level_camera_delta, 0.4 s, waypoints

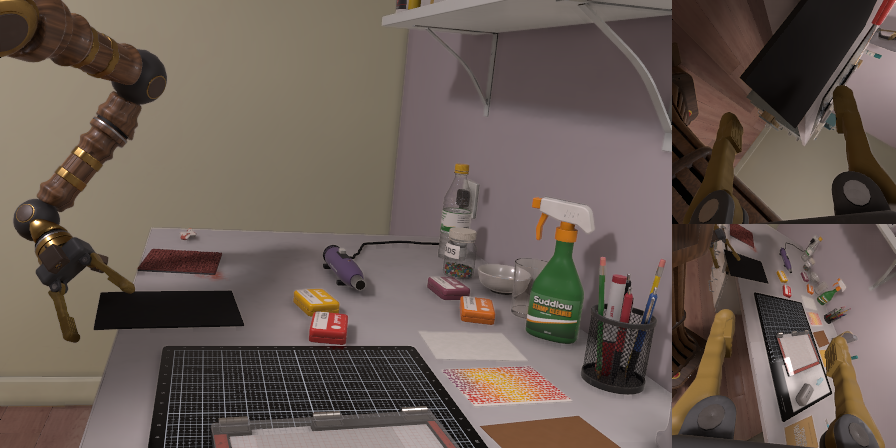R -350 4 465, 40 40 82, 89 -38 -25, 100. L -345 393 1032, 67 53 -52, 69 -70 18, 100. Camera 392, 2 21 98, 100 -8 0

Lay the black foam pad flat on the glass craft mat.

R500500500500500500500 L511491507508499470460
